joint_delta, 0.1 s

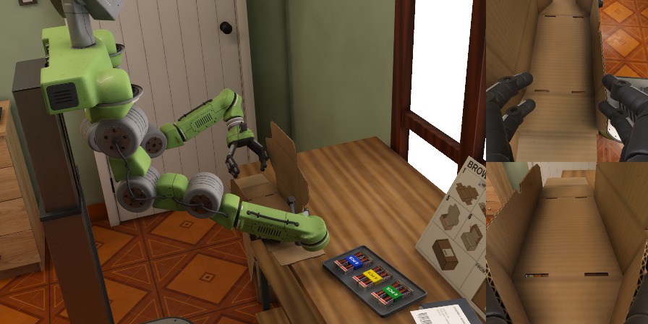R joints 22 6 63 4 106 -130 21, 504 -139 811, -4 91 -40, 100 5 0, 126, tips 18 -87 137, 18 80 141, -18 79 142, -18 -82 141. L joints 12 -21 73 55 101 -139 60, 480 104 882, 4 -71 -71, -100 -5 0, 79, tips 18 48 147, 18 -47 147, -18 -48 147, -18 49 146. Torso joints 649. Base. Camera 39 -1624 1842, 21 86 -46, 96 -28 -8

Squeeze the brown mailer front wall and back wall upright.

R499499499501498501499500t500508504i500489504m500484505r500519506 L588549461415590466431501t500500500i500500500m500500500r500500500
